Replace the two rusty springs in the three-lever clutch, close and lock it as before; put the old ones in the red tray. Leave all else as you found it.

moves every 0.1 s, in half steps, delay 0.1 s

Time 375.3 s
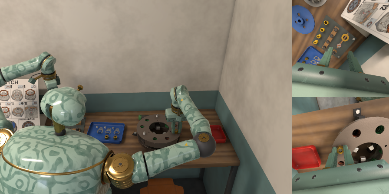C533 R540723509499600499401499485018e555677440 L385700546500600500455500589044e322661512

R497500499500442500500
R497500499500406500500
R497500499500386500500
R497500499500384500500e499484496
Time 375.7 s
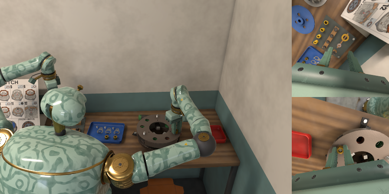C533 R540723509499600499419499441018e555677440 L385700546500600500455500589044e322661512

R497500499500384500500
R497500499500382500500
R497500499500382500500
R497500499500384500500
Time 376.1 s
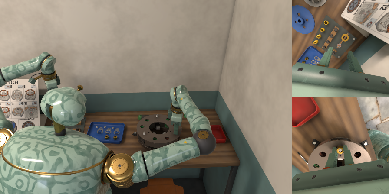C533 R540723509500600499490499401018e555674440 L385700546500600500455500589044e322661512

R497500499500384500500
R497500499498382501500
R497500499498382501500
R497500499500384500500e496484495
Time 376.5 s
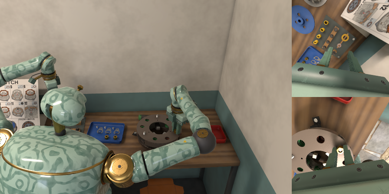C533 R540723509500600499567499426018e555672440 L385700546500600500455500589044e322661512

R497500499500384500500
R497498499498382501500
R497498499498382501500
R497498499498384501500
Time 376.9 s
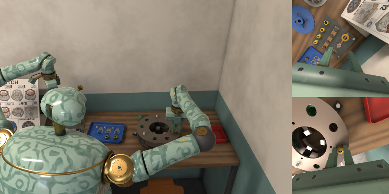C533 R540723509500600499600500500018e554670439 L385700546500600500455500589044e322661512

R497498499499384503500
R497498499499384503500
R497498499500384500500
R497498499500384500500
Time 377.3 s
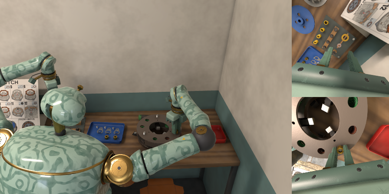C533 R540723509500600499567501574018e554668439 L385700546500600500455500589044e322661512

R497498499499384503500
R497498499499384503500
R497498499498384501500e496486499
R499498498498386501500
